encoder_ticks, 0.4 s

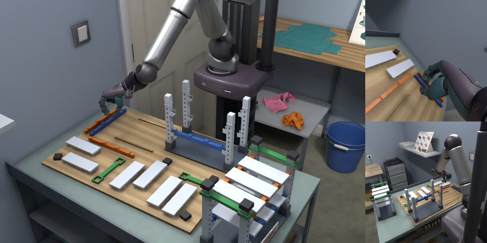R joints 3 33 -8 104 109 -40 -65, 546 -207 147, 3 -21 -98, 36 -91 21, 18, tips 15 31 124, 24 63 125, 6 63 125, -10 40 66, -21 39 60. Torso joints 733. Base. Camera 1461 785 969, -68 -49 -55, -57 82 -2
2077,2423,1955,3236,3293,1587,1308,18,15,31,124,24,63,125,6,63,125,-10,40,66,-21,39,60,733,0,0,2048

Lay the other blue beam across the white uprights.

2192,2532,1944,3166,3397,1552,1254,19,15,31,124,24,63,125,6,63,125,-10,40,66,-21,39,59,733,0,0,2048
